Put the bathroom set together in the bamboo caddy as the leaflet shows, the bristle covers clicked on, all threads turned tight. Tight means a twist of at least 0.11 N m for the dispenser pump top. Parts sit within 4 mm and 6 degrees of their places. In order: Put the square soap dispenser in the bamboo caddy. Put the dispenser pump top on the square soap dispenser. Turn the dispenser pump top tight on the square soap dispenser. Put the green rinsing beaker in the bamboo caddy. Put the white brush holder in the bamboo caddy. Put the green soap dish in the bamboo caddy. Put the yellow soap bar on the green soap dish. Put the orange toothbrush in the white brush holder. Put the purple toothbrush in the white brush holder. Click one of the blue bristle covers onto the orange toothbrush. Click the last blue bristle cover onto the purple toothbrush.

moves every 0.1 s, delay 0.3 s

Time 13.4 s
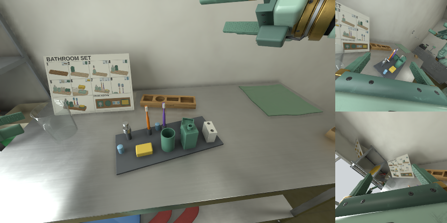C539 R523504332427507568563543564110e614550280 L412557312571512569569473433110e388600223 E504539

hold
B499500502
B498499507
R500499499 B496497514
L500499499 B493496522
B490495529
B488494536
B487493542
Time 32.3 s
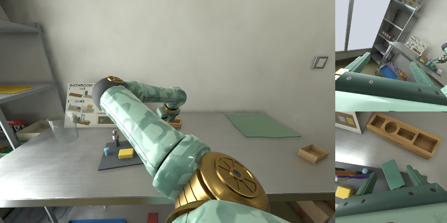C523 R492586415466582545580500560082e466521338 L407563156446512584579473555110e494599110 E425523

R501500499
hold
hold
hold
R500508500500498501500
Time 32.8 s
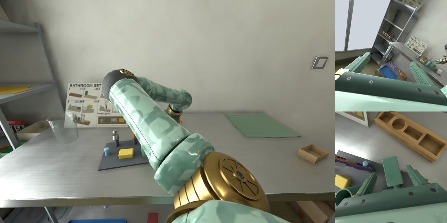C523 R493588413461582542573500568082e469519339 L407563156446512584579473555110e494599110 E425523

R501518500499496501500
R502528500
R501532500
R501529499
R501521499
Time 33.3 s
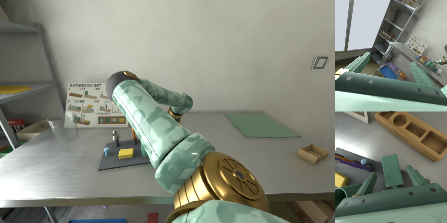C523 R493595413459582540571501571082e471522342 L407563156446512584579473555110e494599110 E425523

R501512499
R500505500
hold
hold
hold
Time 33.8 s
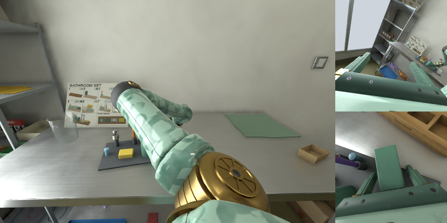C523 R494605413459582540571501570082e471527344 L407563156446512584579473555110e494599110 E425523

hold
R500499500501499500460
R500499501501498500460
R500499501500499500460
R500498501500500500490
R500492500500500500490
R500484500500500500490
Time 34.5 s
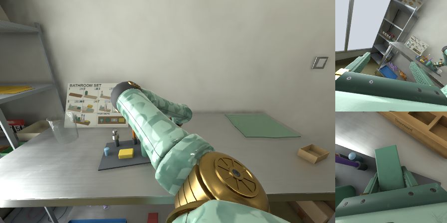C523 R493605413459582540570500571051e471527345 L407563156446512584579473555110e494599110 E425523

R500476499
R500472500
R500475500
R500481500
R500489500
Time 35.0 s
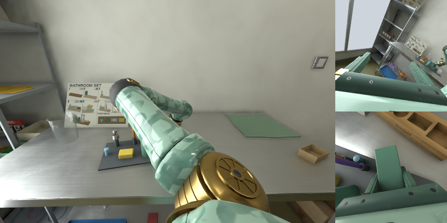C523 R493599413459582540570500571052e471524343 L407563156446512584579473555110e494599110 E425523

hold
hold
hold
B501499500
B505497500
B510493500
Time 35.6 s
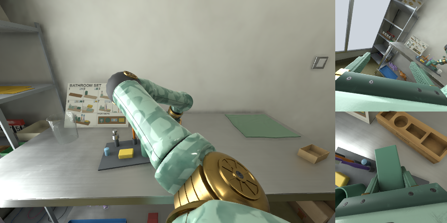C523 R493591414459582540570500571052e471520341 L407563156446512584579473555110e494599110 E425523

B514489500
B519486500
B523483500
B526481500
R500500500 B529479501
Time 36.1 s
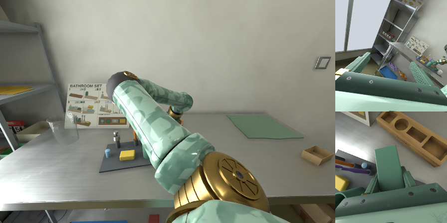C523 R493591414459582540570500571052e470520342 L407563156446512584579473555110e493599112 E425523

B531477501
B531477500
B531477500
B531478500
B529479500
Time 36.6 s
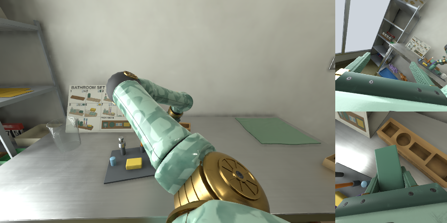C523 R493591414459582540570500571052e469520343 L407563156446512584579473555110e493599112 E425523

B526481500
B522483500
R501498499501500501500 B518486500
B514490500
B509494500
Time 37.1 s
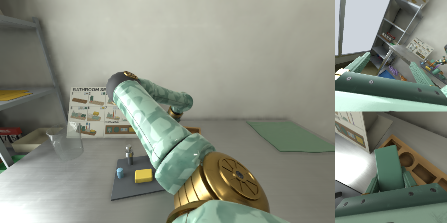C523 R493591413459582540570500571052e471520341 L407563156446512584579473555110e495599110 E425523

hold
hold
R502498499
hold
hold
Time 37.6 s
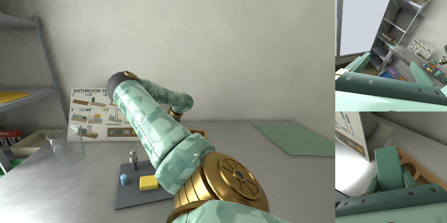C523 R493591414458581540570500571052e471520341 L407563156446512584579473555110e495599110 E425523

hold
hold
R500499499499497498500
R499499500498493496500
R499498500496489493500
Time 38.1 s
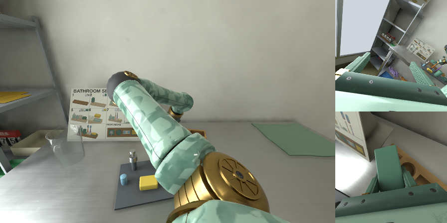C523 R493591414458581541570500571052e471520341 L407563156446512584579473555110e494599110 E425523

R499497500495487491500
R499497500495485490500
R499498500495485490500
R499497499495485490500
R499497499495485490500
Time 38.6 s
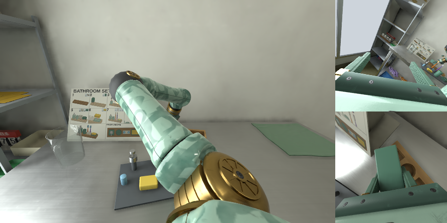C523 R493590413462588528557498582052e472520342 L407563156446512584579473555110e494599110 E425523

R499497500494484491500
R500498500494484490500
R500497501497485490500
R499496501499485489500
R499496502500485489500
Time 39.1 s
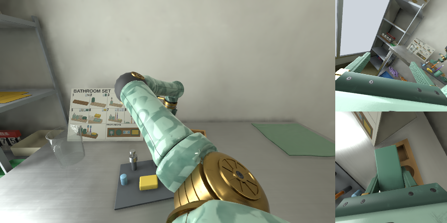C523 R492589413476597507527499596052e475522345 L407563156446512584579473555110e494599110 E425523

R500496503500485489500
R500496503500484489500
R500495502501484488500
R499496502501485488500
R499496503501485489500
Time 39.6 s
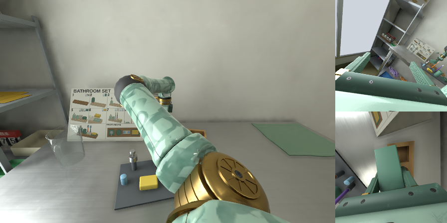C523 R492588414493600502501498600052e474523345 L407563156446512584579473555110e494599110 E425523

R500496504501485489500
R500495503501485489500
R500495503503484489500
R499495504506484490500
R499495505507485490500
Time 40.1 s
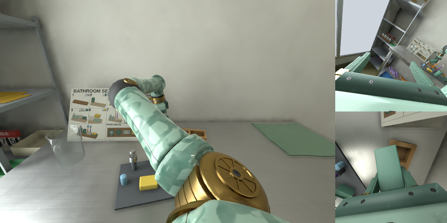C523 R492586416515599506469499595052e469526342 L407563156446512584579473555110e494599110 E425523

R499495505506485490500
R499495505506485491500
R499494505506485491500
R499494505507485490500e489497487
R498495505507484490500e492488485
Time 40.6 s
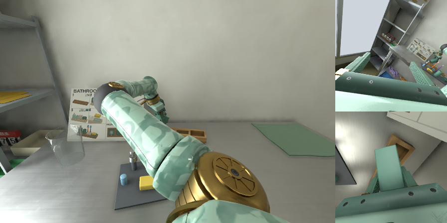C523 R491584419529593523443497582052e462527335 L407563156446512584579473555110e495599110 E425523

R497494505507485491500e497481486
R497493505508485493500e500478488
R497494505509485494500e502476487
R497495505510485495500e505475489
R496494505511484495500e509473491
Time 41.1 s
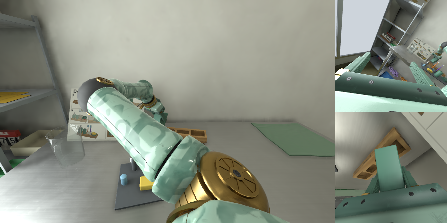C523 R490582422534584542424499565052e459523330 L407563156446512584579473555110e494600110 E425523

R497494505511484495500e514473496
R495494505510485495500e516475498
R495495505510485495500
R496497504510484496500
R496499503510485496500
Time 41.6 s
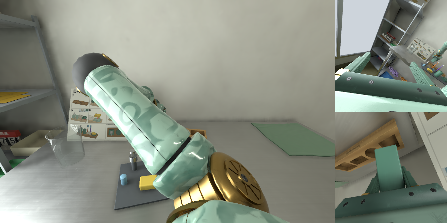C523 R488579425526571566408498539052e462509325 L407563156446512584579473555110e494599110 E425523

R497506503507490497500e505500506
R498514502504495498500e496510506
R498512501e495510504
R500505500e496506501
Re498502500
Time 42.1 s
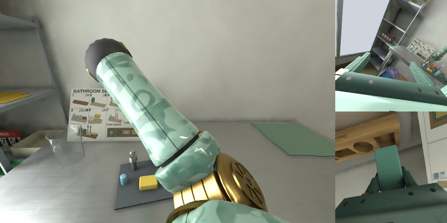C523 R486581427514558580401500517052e469503327 L407563156446512584579473555110e494599110 E425523

hold
R500500500
hold
hold
hold
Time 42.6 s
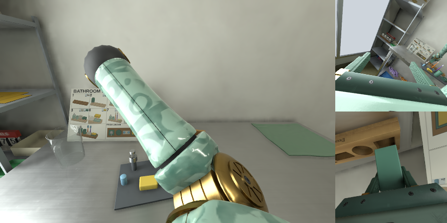C523 R485583427513557581401500516052e467506328 L407563156446512584579473555110e494599110 E425523

hold
hold
R501498500
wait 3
R500507501
R501516503499499500500
